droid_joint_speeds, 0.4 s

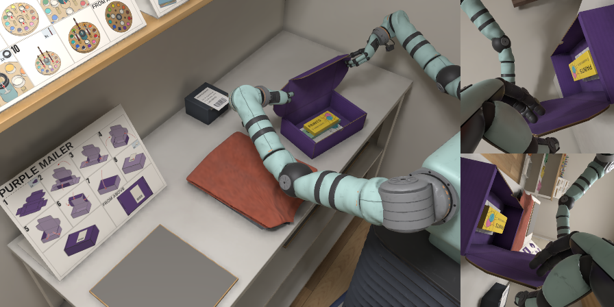R joints 55 40 3 48 140 -121 -99, 614 -293 192, 62 54 -56, -60 79 10, 31, tips 12 17 105, 18 61 105, 3 61 105. L joints 62 16 -7 55 117 -99 -99, 630 32 192, 56 -61 -56, 68 72 -10, 31, tips 12 -18 104, 18 -61 105, 3 -61 105. Torso joints 266. Base. Camera -156 894 1140, 53 -44 -72, -64 -76 0

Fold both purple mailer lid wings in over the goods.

[0.00, -0.01, 0.00, 0.02, -0.02, 0.02, 0.01, 0.61, 0.000, 0.000, 0.000, 0.000, 0.000, 0.000, 0.000, 0.000, 0.000, 0.00, -0.01, -0.01, 0.00, -0.02, 0.02, 0.00, 0.61, 0.000, 0.000, 0.000, 0.000, 0.000, 0.000, 0.000, 0.000, 0.000, 0.000, 0.000, 0.000, 0.000]
